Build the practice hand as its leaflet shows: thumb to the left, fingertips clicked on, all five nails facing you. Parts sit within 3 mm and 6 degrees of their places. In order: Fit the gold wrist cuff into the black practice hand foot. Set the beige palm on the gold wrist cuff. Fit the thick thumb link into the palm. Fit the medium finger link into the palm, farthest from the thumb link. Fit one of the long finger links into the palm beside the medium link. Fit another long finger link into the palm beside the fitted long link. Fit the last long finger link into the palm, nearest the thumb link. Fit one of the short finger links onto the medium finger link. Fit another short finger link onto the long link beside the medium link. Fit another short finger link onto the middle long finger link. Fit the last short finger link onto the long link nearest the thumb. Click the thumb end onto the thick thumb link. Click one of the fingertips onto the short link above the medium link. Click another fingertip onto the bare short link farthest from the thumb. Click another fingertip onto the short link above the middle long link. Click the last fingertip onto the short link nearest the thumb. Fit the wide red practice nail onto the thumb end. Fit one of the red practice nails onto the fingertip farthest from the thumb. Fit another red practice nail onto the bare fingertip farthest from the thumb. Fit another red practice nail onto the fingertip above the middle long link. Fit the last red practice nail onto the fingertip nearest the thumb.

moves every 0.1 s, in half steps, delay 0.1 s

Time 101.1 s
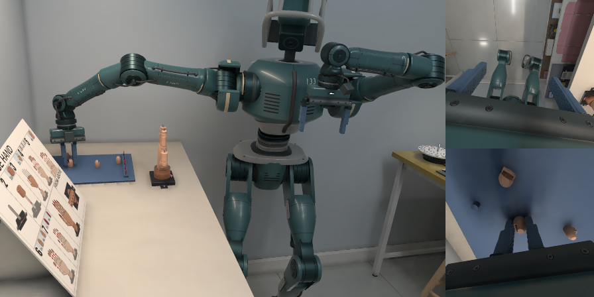C520 R372642568508598484586501550021e431552560 L577578515500600499400500494110e650532530

hold
hold
R500476500
R502450498500498500500
R513434494500486500500
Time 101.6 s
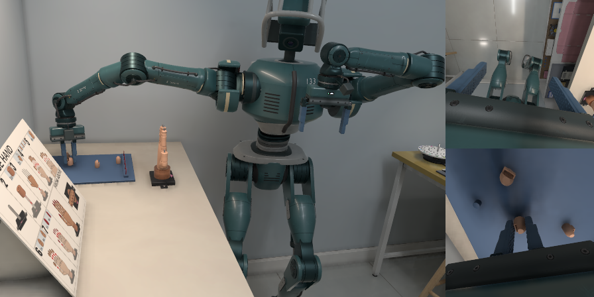C520 R372639568508598484586501550020e432551560 L577578515500600499400500494110e650532530

R528434490500470500500
R554448480500444500500e534442465
R575464471502418498500e545436458
R588470467502402498500
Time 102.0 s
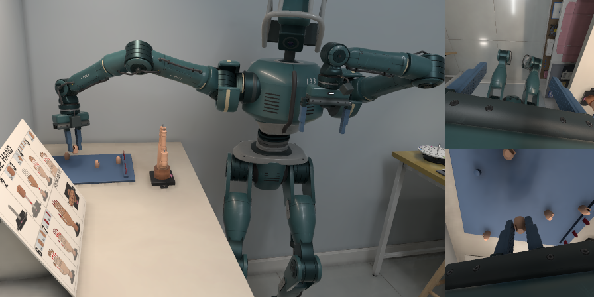C520 R380626565512598487567502574020e437541553 L577578515500600499400500494110e650532530

R590472465500398498500
R592472466500396498500
R593470464500396498500
R593470464500398500500
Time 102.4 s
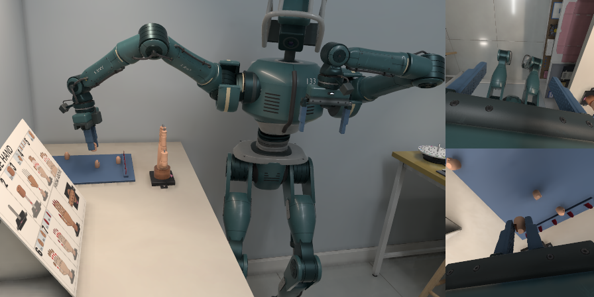C520 R399620558517599499499501600020e450527544 L577578515500600499400500494110e650532530

R593472464500398500500
R592472466500396498500e586436493
R592470466502396498500e588436504
R592470466500398498500
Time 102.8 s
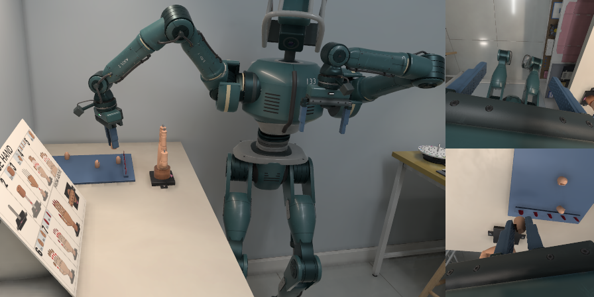C520 R419614550512599511430501572020e468513540 L577578515500600500400500494110e650532530

R592470466500398498500
R596472466500398498500
R600474471500404500500
R598480483500426500500
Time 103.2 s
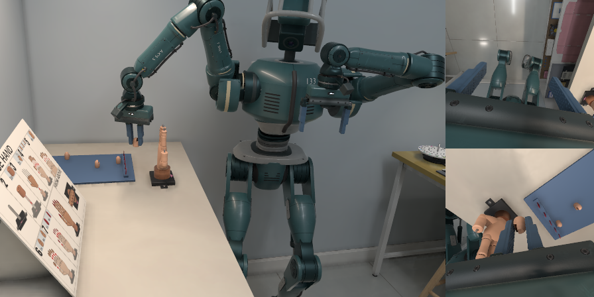C520 R439608543501599517400500505020e488501544 L577578515500600499400500494110e650532530

R594488496500450498500e582476531
R578498508500476498500e570490517
R557502511e551496510
R531502507e525498506
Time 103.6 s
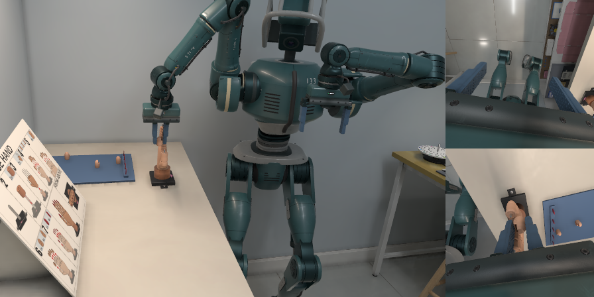C520 R457606542495599516404499473020e506495550 L577578515500600500400500494110e650532530

R510502504
hold
hold
hold
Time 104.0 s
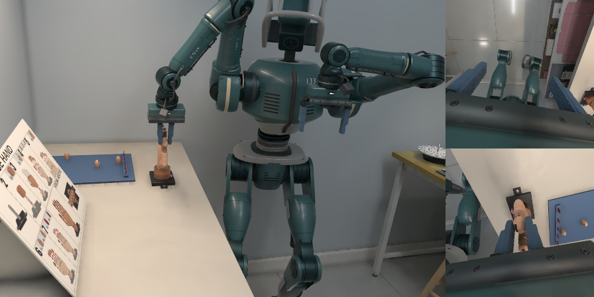C520 R460606543496599516404500474020e509495551 L577578515500600499400500494110e650532530

R500504498
R500508498500502500500
R500510500
R500512500500502500500
R500512500
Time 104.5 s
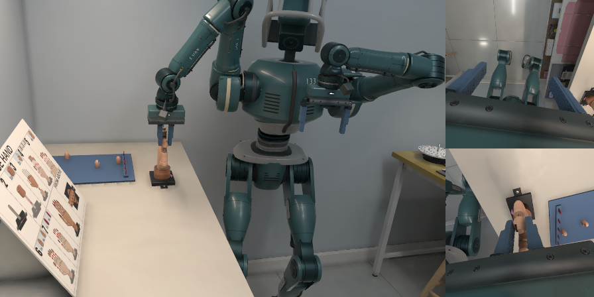C520 R460607543496599516403500474020e508495550 L577578515500600499400500494110e650532530

R500510500
R500510500
R500510500
R500512500
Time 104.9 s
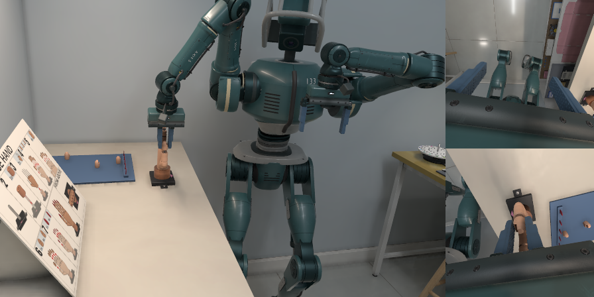C520 R460610543496599516403500475020e506496548 L577578515500600499400500494110e650532530

R500512502
R502514502
R501518504
R501520504
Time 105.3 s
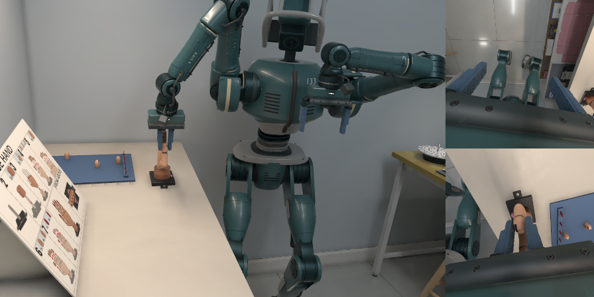C520 R460611542496599516403500475020e505496547 L577578515500600499400500494110e650532530

R500518502
hold
R500500502
hold
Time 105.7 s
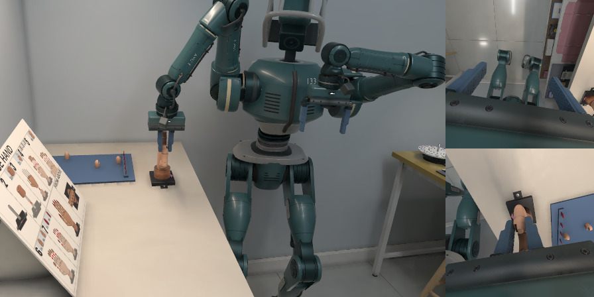C520 R460612542495599516403500475020e504497546 L577578515500600499400500494110e650532530

hold
hold
hold
hold
R500502502500500500510
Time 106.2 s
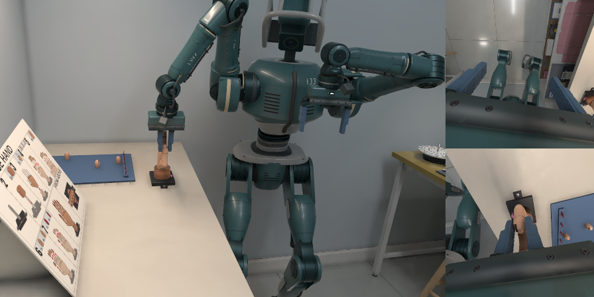C520 R460612543496599516403500475020e505497547 L577578515500600499400500494110e650532530

hold
hold
hold
R498486500
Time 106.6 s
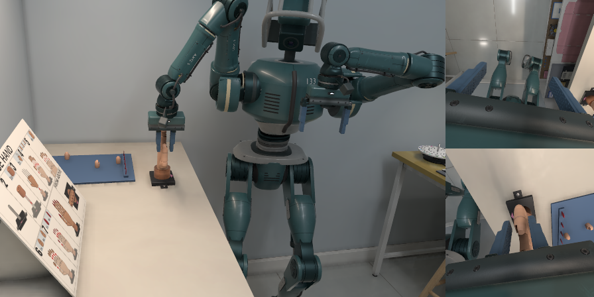C520 R460612543496599516403500475030e504497547 L577578515500600499400500494110e650532530

R496460499
R483452495
R459464490
R433486490500518500497
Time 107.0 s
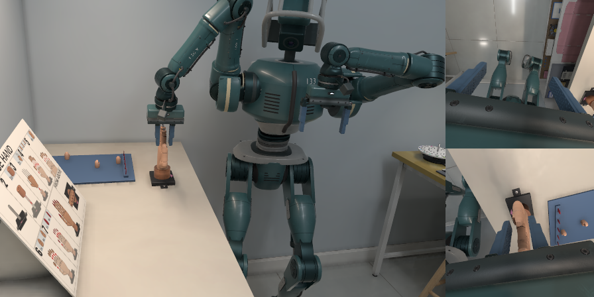C520 R459606542496599516403500475030e508495550 L577578515500600499400500494110e650532530

R415506501496550499497
R412520517492578501500
R420528530490596502500
R430532536491604505500
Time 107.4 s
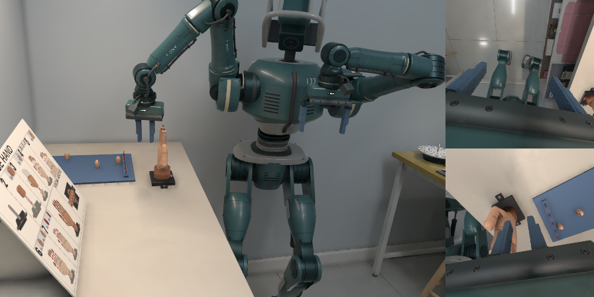C520 R442606543501599513400500507027e495498545 L577578515500600499400500494110e650532530

R436532537491606505500
R438532537493606507500
R437532539493606509500
R436532537494606511500
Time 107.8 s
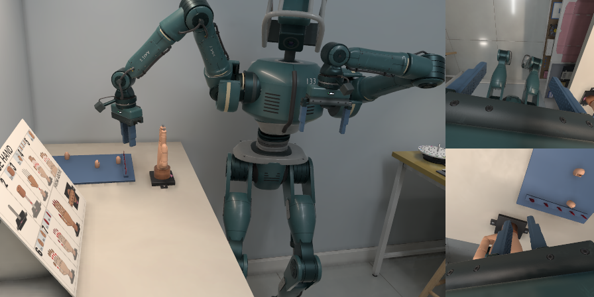C520 R428613551506600504434501575027e479505541 L577578515500600499400500494110e650532530

R438532537498606512500
R438532537500606512500
R438532537500606510500
R437532539502608510500e456558481
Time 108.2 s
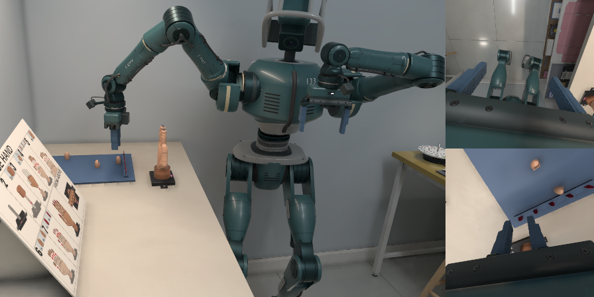C520 R414619559499600500506500600027e468515537 L577578515500600499400500494110e650532530

R437532539506606511500e459566479
R440530535507600509500
R447530530507592507500
R460530524505570505500
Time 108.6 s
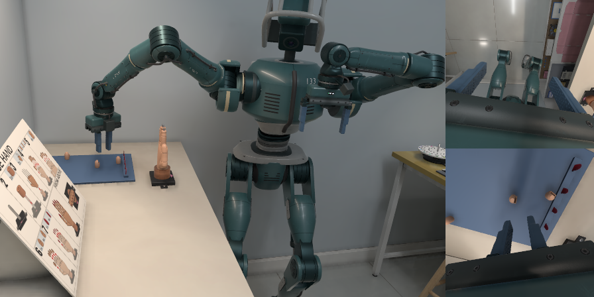C520 R401626567495600506574500567027e459529533 L577578515500600499400500494110e650532530

R476528514504542503500
R489520506502520502500
hold
R500502500500500500500
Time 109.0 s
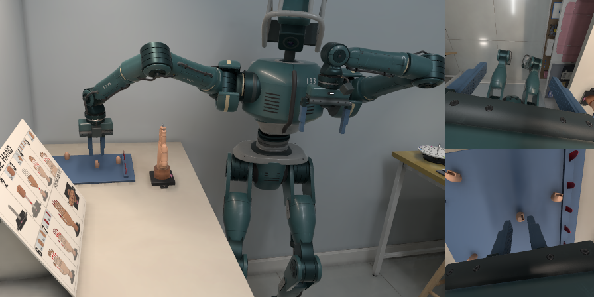C520 R395632571496599510593500536027e454539532 L577578515500600499400500494110e650532530

hold
hold
R500520498
R502540498
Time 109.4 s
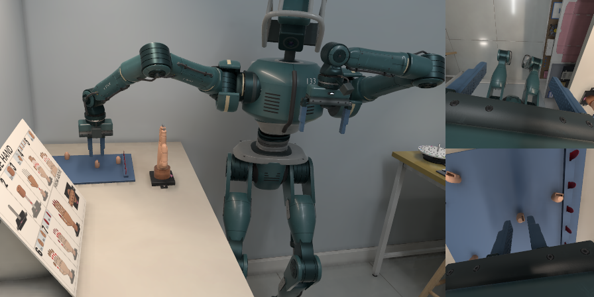C520 R395632571496599510593500536027e454539532 L577578515500600499400500494110e650532530

R502550500
R500544500
R500526500
hold
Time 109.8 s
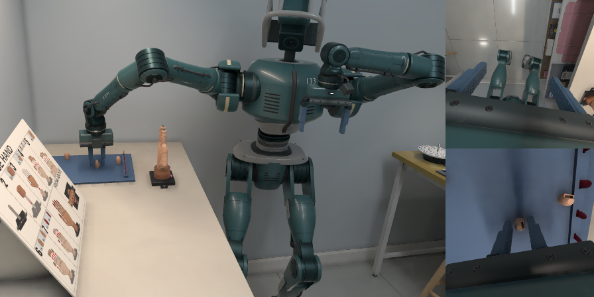C520 R395642571496599510593500536027e451543533 L577578515500600499400500494110e650532530

hold
R500500500500500500473
hold
hold
hold
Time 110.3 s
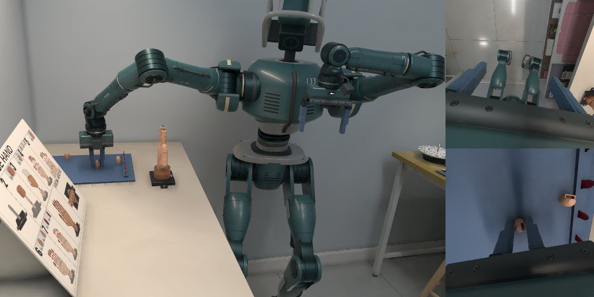C520 R395642571496599510593500536017e450544533 L577578515500600499400500494110e650532530

hold
hold
R500472500
R504444499
R521420497
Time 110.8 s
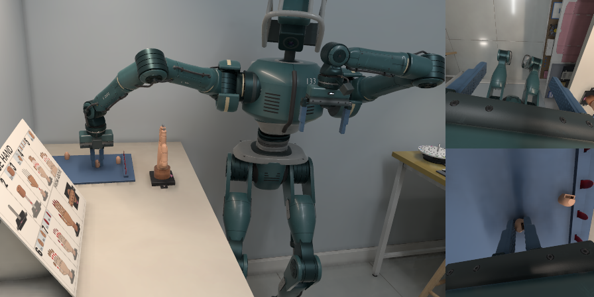C520 R395640571496599510593500536016e451543533 L577578515500600499400500494110e650532530

R543410499500502500500
R572408495500506500500
R596410493500508498500
R610410493502508498500e611440475
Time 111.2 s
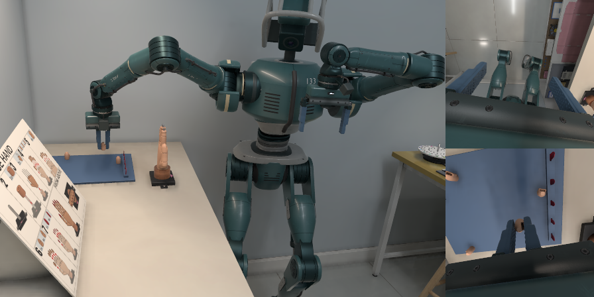C520 R404622570495599510594501535016e463532528 L577578515500600499400500494110e650532530

R612412493502508498500
R612414493500508498500
R612420495500508498500
R612438495500506498500
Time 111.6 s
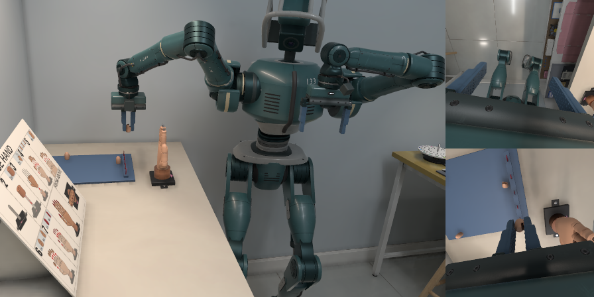C520 R427603568496599511596501530016e488521523 L577578515500600499400500494110e650532530

R606460494500504498500
R590482494e599504503
R567498496e574506505
R536504500
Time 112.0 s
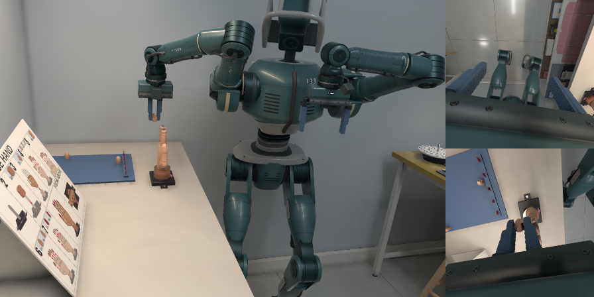C520 R449593567496599510596501527016e513519523 L577578515500600499400500494110e650532530

hold
hold
R500500500
hold
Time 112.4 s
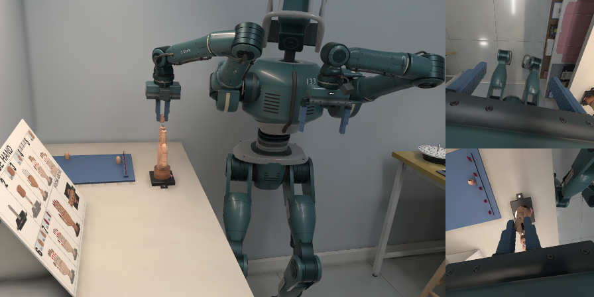C520 R453594567497599511596500526016e518520523 L577578515500600499400500494110e650532530

R500504500
R498508500
R498512500
R500510500
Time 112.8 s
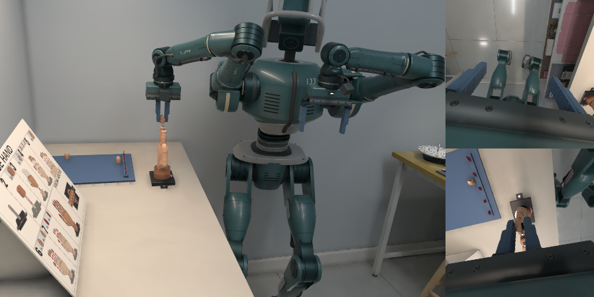C520 R453595567497599511596500526016e518520523 L577578515500600499400500494110e650532530

R500510500
R500510500
R500510500
R500510500
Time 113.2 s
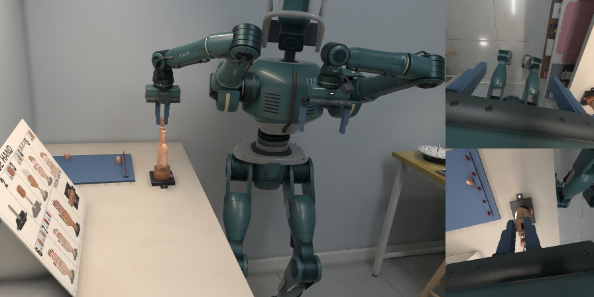C520 R453597567497599511596500527016e517521523 L577578515500600499400500494110e650532530

R500512500
R500514500
R500516500
R500518500
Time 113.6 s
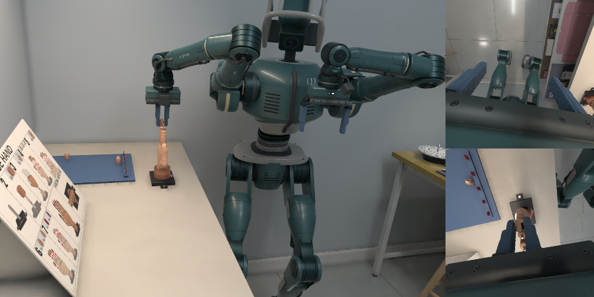C520 R453598567496599511596501527016e516521522 L577578515500600499400500494110e650532530

R500518500
R500500500
hold
hold
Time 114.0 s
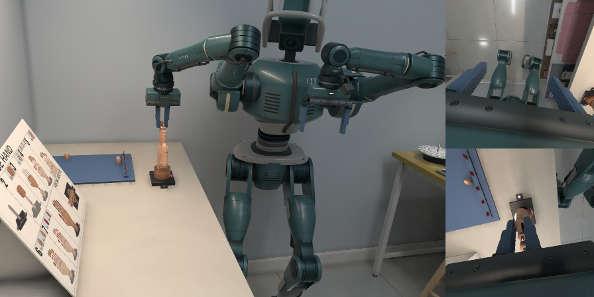C520 R453599566497599511596501527016e516522522 L577578515500600499400500494110e650532530

hold
hold
hold
R500502500502500500510
hold
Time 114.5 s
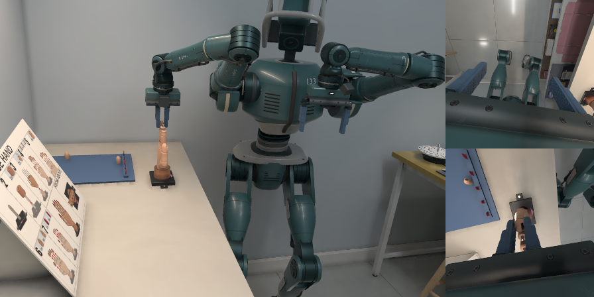C520 R453599566497599511596500526016e516522522 L577578515500600499400500494110e650532530

hold
hold
R500498500
R500482500
R498458500
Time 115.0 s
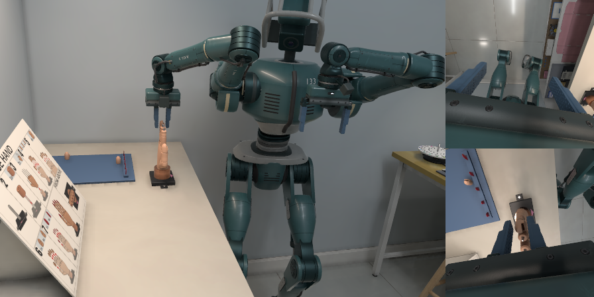C520 R453600566497599512596500526026e516522522 L577578515500600499400500494110e650532530

R483454503
R460464508500500500503
R429488513498494500500
R402508517498486500500e390470515
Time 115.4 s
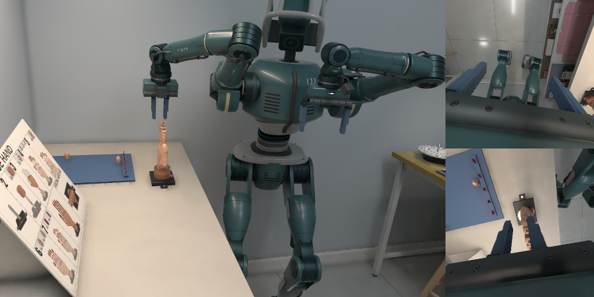C520 R449591567496599511596501526029e514520523 L577578515500600499400500494110e650532530

R389530521498474500500
R383546522496462499500
R381556522496456499500
R381558522496454499500
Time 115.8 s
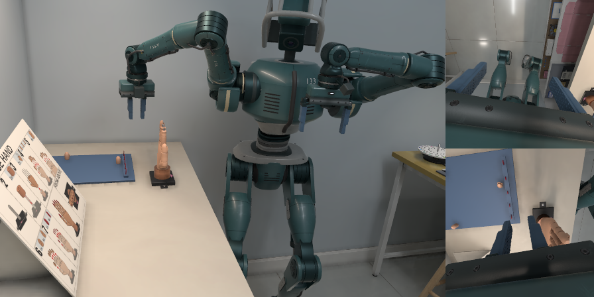C520 R427596572496600509590500543029e489515528 L577578515500600499400500494110e650532530

R383560522496454499500
R381560522494452497500e380522568
R381560522494452497500
R381560522496452497500
